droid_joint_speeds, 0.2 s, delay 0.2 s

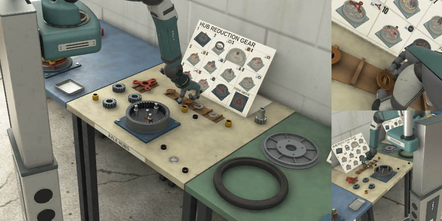R joints -16 98 69 -24 12, 597 179 8, -2 13 -99, 99 11 0, 28, tips 16 17 107, 16 77 107, 6 44 74. Torso joints 970. Base. Camera -263 -1368 1084, 37 76 -54, 91 -42 3

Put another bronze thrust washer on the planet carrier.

[0.00, 0.00, 0.01, -0.01, 0.00, 0.80, 0.005, 0.001, 0.000, 0.006, -0.016, -0.002, 0.000, 0.000, 0.000, 0.000, 0.000, 0.000, 0.00]
